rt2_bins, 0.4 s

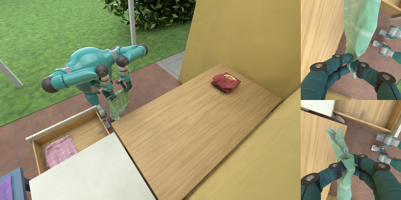R 511 -80 1028, 0 0 -100, -96 -27 0, 0, tips 0 -13 144, 12 1 145, -12 3 145. L 509 53 1029, 0 0 -100, -96 -28 0, 0, tips 0 7 145, 12 -5 147, -12 -7 146. Base. Camera 1161 -302 1763, -48 44 -76, 66 75 2

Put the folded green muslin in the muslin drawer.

0 128 128 128 128 128 128 255 128 128 128 128 128 128 128 128 128 128 128 128 128 128 128 255 128 128 128 128 128 128 128 128 128 125 84 124
